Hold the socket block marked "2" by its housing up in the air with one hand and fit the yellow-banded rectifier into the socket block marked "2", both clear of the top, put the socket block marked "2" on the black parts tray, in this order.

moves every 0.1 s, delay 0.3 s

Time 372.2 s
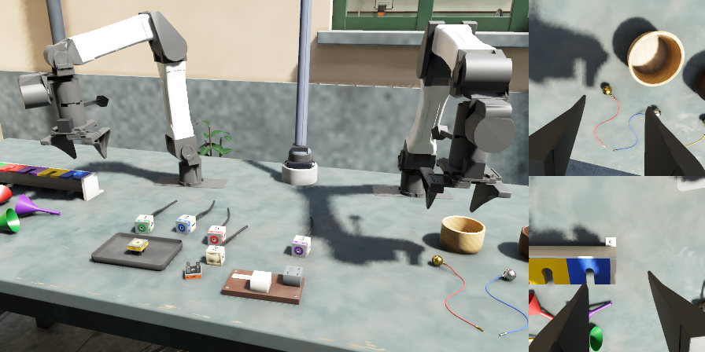C520 R391585521499600501599501487075 L589586442500600502599501487075

hold
R504500497
R509501491499500500496
R518503484498501500500
R528504476497501500496
R535503469496501501500
R539503465496501501500
R542503463496501501500
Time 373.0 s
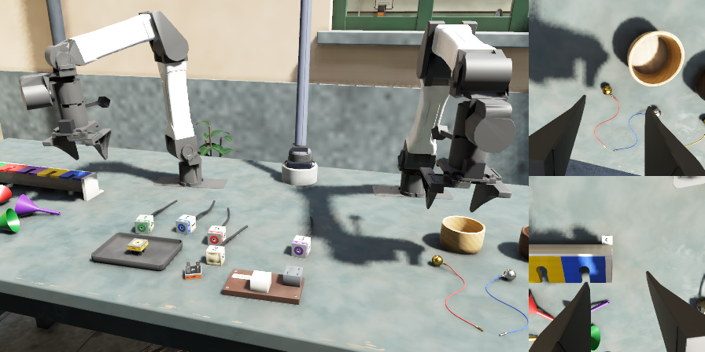C520 R395586517500600500599500487069 L589586442500600502599501487075

R543504464496501500496
R544505464
R542507465498501500500
R542506463498501501500
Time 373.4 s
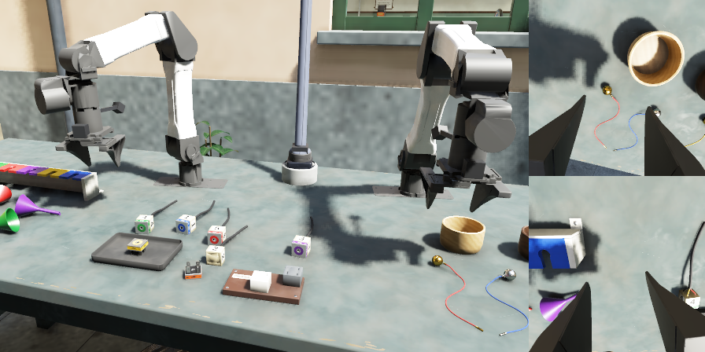C520 R409587505499600495599501486065 L589586442500600502599501487075

R541505461497501501496
R540503461496501501500
R540503461496501501500
R540504463496501501500
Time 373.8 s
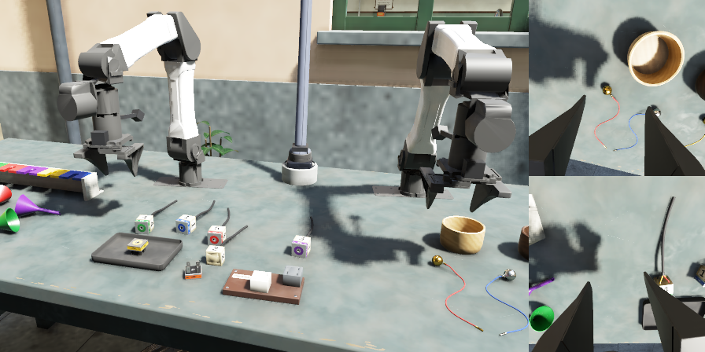C520 R425589490498600491599501485061 L589586442500600502599501487075

R541504464496500501496
R542504464496500501500
R543503462496500501500
R544504461497501501500
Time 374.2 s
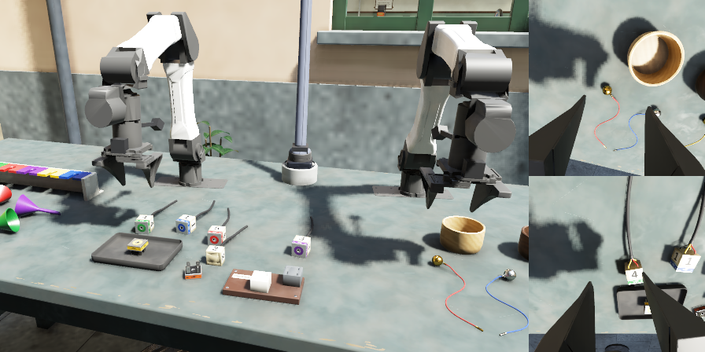C520 R439590477497599486599501483057 L589586442500600502599501487075

R544505462497501501496
R543505463497501501500
R542505463496501500500
R541506463
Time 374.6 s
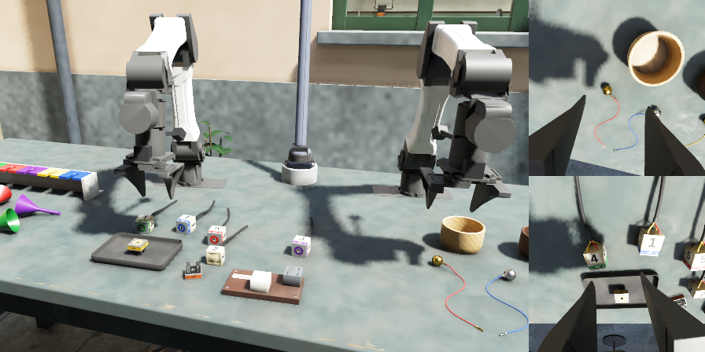C520 R452592466496598482598501483053 L589586442500600502599501487075

R540506465498500501497
R540507466498500501500
R539507467498501501500
R533506472498501501500
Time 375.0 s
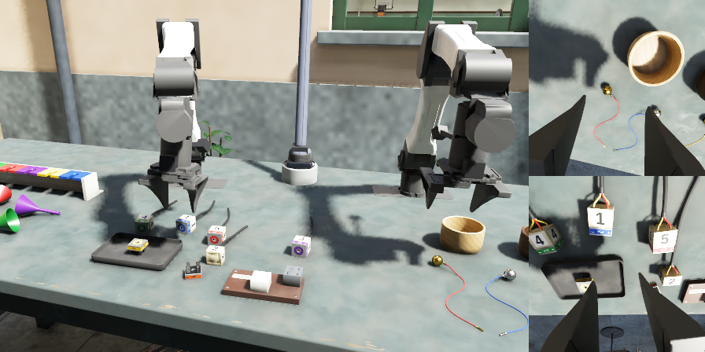C520 R468594451496597478598500482050 L589586442500600502599501487075

R525505478
R516503487
R508502493
hold
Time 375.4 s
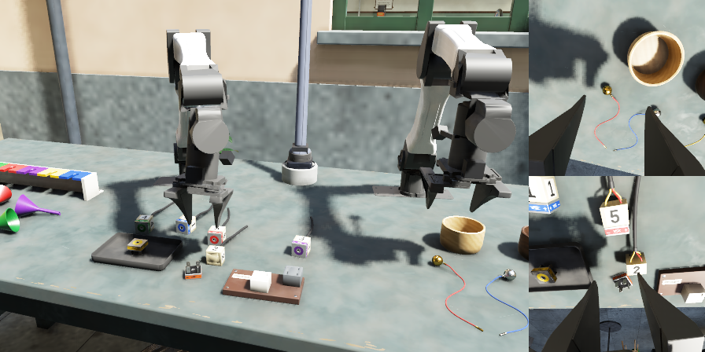C520 R479595441495597475598500481050 L589586442500600502599501487075

hold
R501502500500500500500
R502505499499502499500
R503509499497503497500
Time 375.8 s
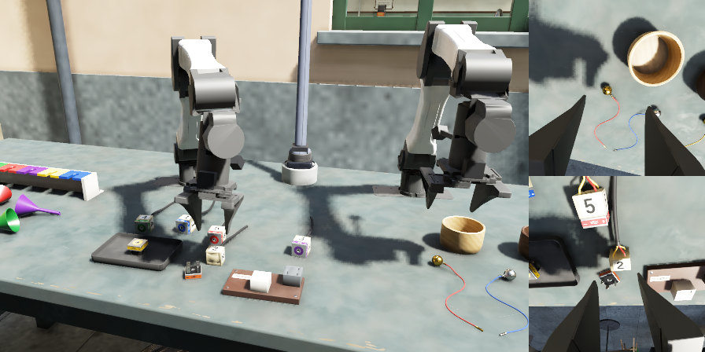C520 R481595439495597475598500481050 L589586442500600502599501487075

R503516499497505496500
R503520498496505495500
R502524497497504496500
R500525498498503498500
R500518499
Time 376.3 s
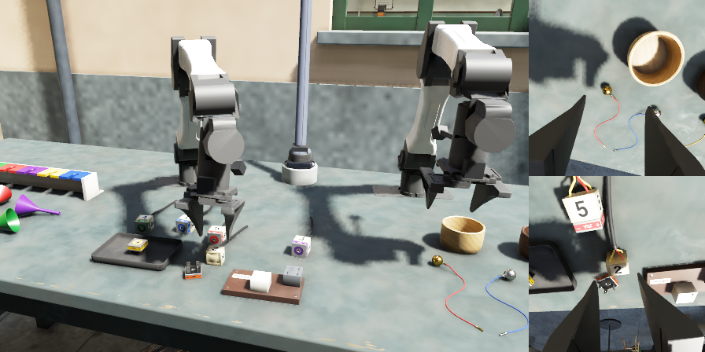C520 R482600439497596473597497477050 L589586442500600502599501487075

R500513499
hold
hold
hold
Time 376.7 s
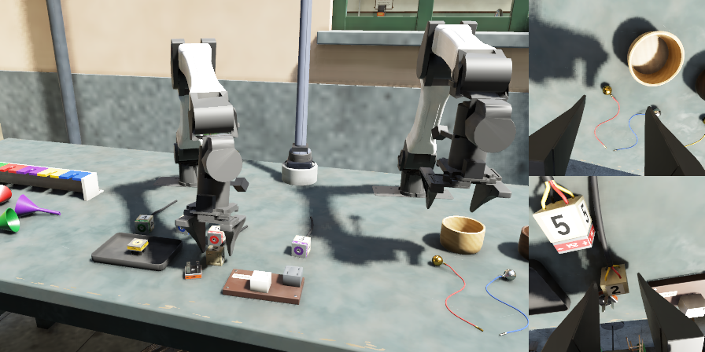C520 R482607438498596471597494475050 L589586442500600502599501487075

R499504502501501500460
R499504502501501500460
R499504501501500500460
hold
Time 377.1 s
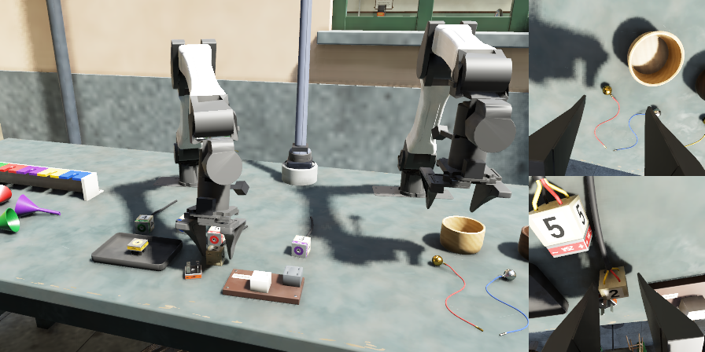C520 R482608438498595470596494474049 L589586442500600502599501487075

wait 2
R501494501500500500500
R503484502499500500500
R506474505
R512467508498501500500
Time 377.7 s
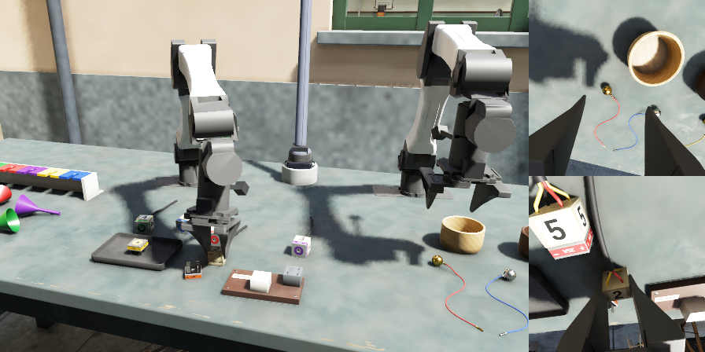C520 R483608439498596471596494474030 L589586442500600502599501487075

R524471518499501500500
R533480527499502500500
R541491532499502500500
R542502533498502500500
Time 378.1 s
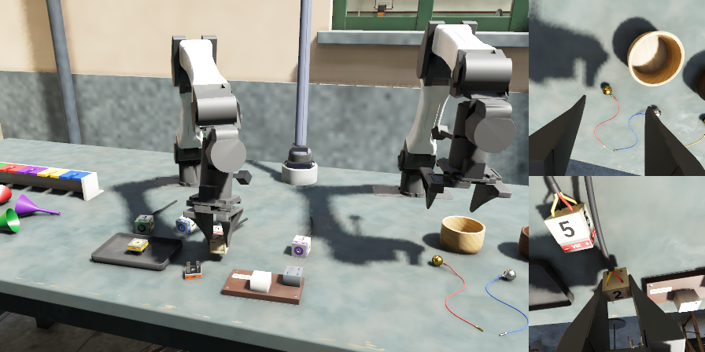C520 R486600442498596471596494473030 L589586442500600502599501487075

R534515528499502500500
R524524521500502501500
R515525514
R508520507
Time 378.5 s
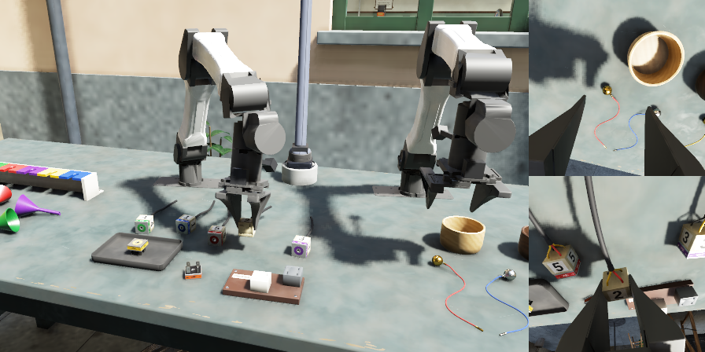C520 R501602453497596471596494471030 L589586442500600502599501487075

R504516503
R501512502
hold
R499505501501500501518
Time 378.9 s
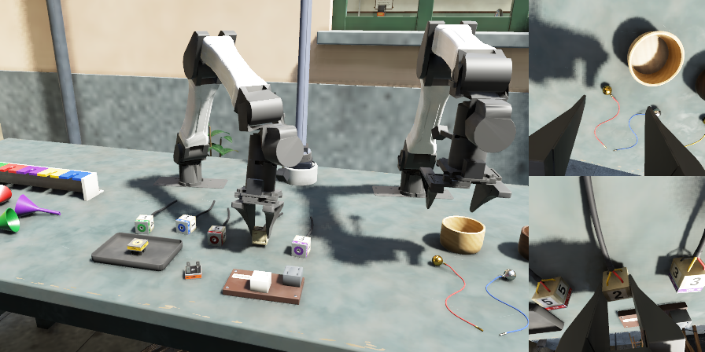C520 R504608456497595470595494471030 L589586442500600502599501487075

hold
R500505502
hold
hold
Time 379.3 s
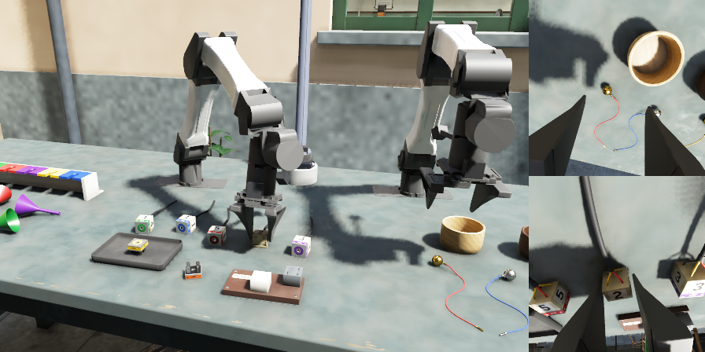C520 R504609456497596471595494470048 L589586442500600502599501487075

hold
R500494500500500500500
R500484500499500500500
R501472500
R499463499499499499500 L499500500500500500496
R492462497 L493501501499500500500
R482467497 L485501502498500501493
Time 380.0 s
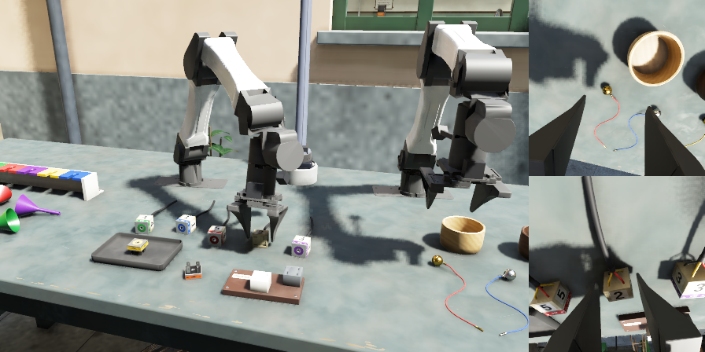C520 R504606456496596471595495471048 L589586442500600502599501487075

R465480495499499499500 L470502505497502501500
R451493493 L458503507496503500496
R442500492500498500500 L446503509494503500500
R439503492 L440503509494503501497
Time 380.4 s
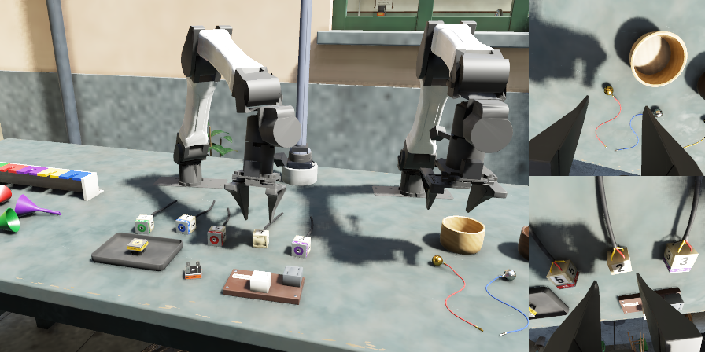C520 R498595455498595470596494472048 L585587443499600500599501486068

R440503492500497500500 L437503508494503501500
R440502492 L436504508494503501496
R439502490499498499500 L435505509494503501500
R438502489499498499503 L435505510494504501496
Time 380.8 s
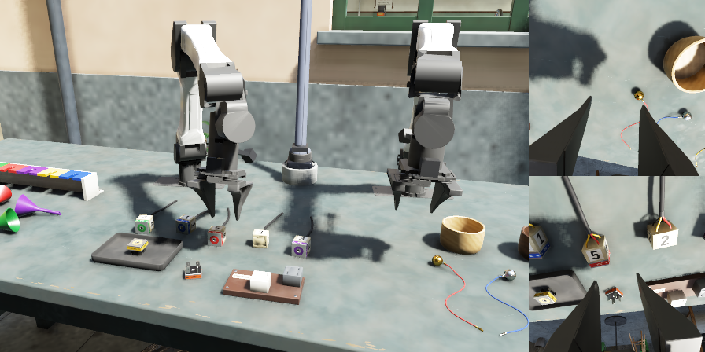C520 R480595453498595470596494473048 L568588445498600494599501483061

R440502490499498499500 L436504511494504501500
R443503492500498500500 L437504511494504501497
R455504495 L438504511494503501500
R467503497502499500500 L438505511495503500500
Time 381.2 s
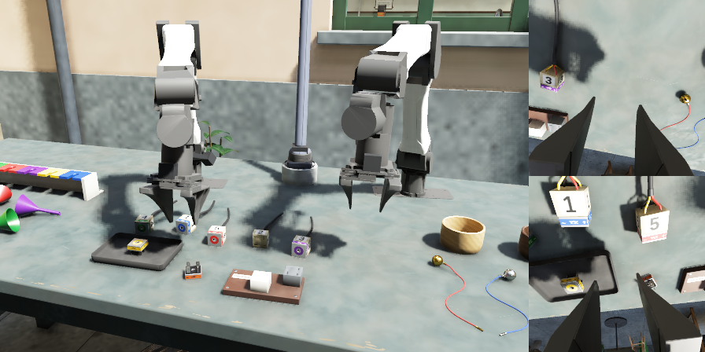C520 R456596449499595469597493476051 L543590449496599487598501478053

R481502499 L439507510495503500500
L442508509495504500500
L449510508496503500500
L458511506496503500500
